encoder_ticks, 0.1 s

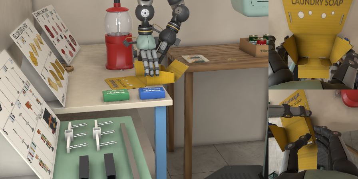R joints 85 51 -118 135 -35 -48 -121, 441 -112 63, 50 29 -81, 10 -95 -28, 9, tips 0 -16 145, 23 11 147, 0 11 146, -23 12 146. L joints 96 8 -115 95 -66 4 -77, 481 3 52, 0 0 -100, 29 -96 0, 126, tips 0 100 128, 23 -99 131, 0 -82 142, -23 -81 142. Torso joints 718. Base. Camera 456 1525 460, 5 -95 -31, -100 -4 -3
3019,2624,707,3585,1646,1505,672,9,0,-16,145,23,11,147,0,11,146,-23,12,146,3144,2137,739,3131,1302,2092,1177,126,0,100,128,23,-99,131,0,-82,142,-23,-81,142,718,0,0,2048

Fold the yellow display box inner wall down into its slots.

3038,2695,718,3600,1623,1625,780,29,0,-26,145,23,21,147,0,21,146,-23,23,146,3143,2137,739,3129,1302,2092,1177,126,0,91,135,23,-97,133,0,-85,140,-23,-87,139,718,0,0,2048
